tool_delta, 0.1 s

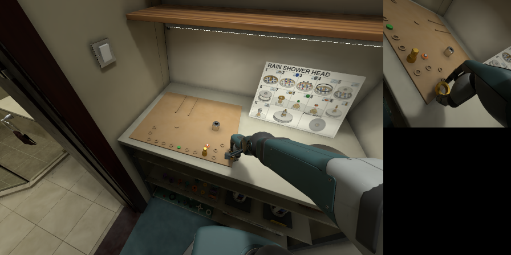R 178 534 364, 0 100 0, -1 0 100, 22, tips 15 22 124, 15 72 125, 6 44 63. Base. Camera 581, 0 72 70, 100 0 0

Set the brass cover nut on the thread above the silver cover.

R448496491500500516485t501516497i501485497m500500500
